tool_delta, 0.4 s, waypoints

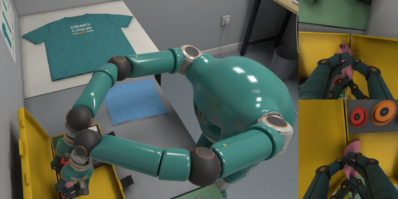R -279 781 461, -34 92 -18, 86 39 33, 0, tips 0 -8 146, 12 5 146, -12 4 147. L -247 781 390, -36 93 -12, -85 -38 -36, 0, tips 0 7 145, 12 -5 146, -12 -4 146. Base. Camera 1689, 0 70 72, 100 0 0

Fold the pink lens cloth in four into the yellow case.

R501529502500500500501t500521489i500485493m500484492 L501471503500500500500t500480489i500514493m500514493 B500500500
